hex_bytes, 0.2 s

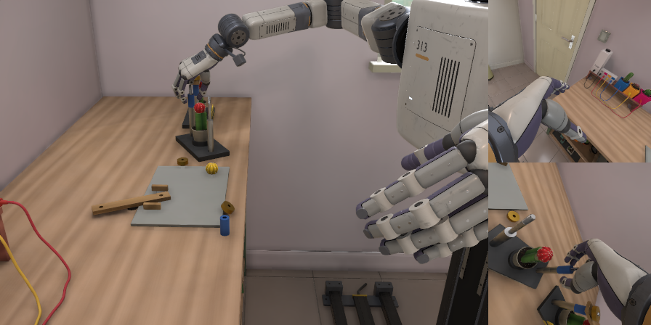R -150 378 1273, -17 93 32, -91 -2 -41, 32, tips 15 24 125, 24 70 125, 6 70 126, -10 40 65, -21 39 60. L 134 188 360, -66 62 43, 54 -1 84, 96, tips 15 12 123, 21 -106 124, 4 -106 125, -13 -107 122, -28 -104 102. Base. Camera 513, 0 42 91, 100 0 0

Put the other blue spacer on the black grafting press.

7B1805735800800800ABE800800800800800800800800800800800800800800800800800800800800800000800800800800800800800800800800800800800800800800800800
